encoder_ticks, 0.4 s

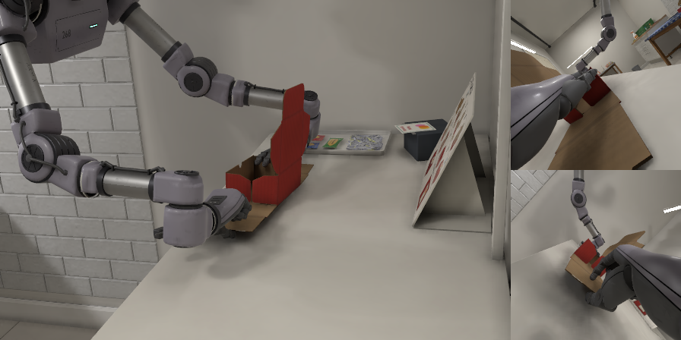R joints 21 22 67 95 -91 -98, 498 -220 26, 15 60 -78, 1 79 61, 12, tips 15 27 124, 22 66 126, 5 44 74, -11 40 66, -27 38 59. L joints 35 6 44 76 -98 -108, 505 114 -9, -4 -58 -81, 15 80 -58, 29, tips 56 -104 74, 30 -144 95, 5 -153 102, -20 -144 97, -44 -121 84. Torso joints 477. Base. Camera 931 -1390 588, -29 90 -34, 96 28 -8
2283,2294,2808,3132,1018,934,12,15,27,124,22,66,126,5,44,74,-11,40,66,-27,38,59,2443,2121,2548,2909,929,823,29,56,-104,74,30,-144,95,5,-153,102,-20,-144,97,-44,-121,84,477,0,0,2048

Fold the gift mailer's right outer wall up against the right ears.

2265,2302,2865,3143,1025,976,15,15,26,125,22,67,126,5,44,74,-11,40,66,-27,38,60,2433,2120,2557,2901,935,822,26,55,-104,74,29,-137,103,5,-154,101,-20,-144,97,-44,-121,86,477,0,0,2048
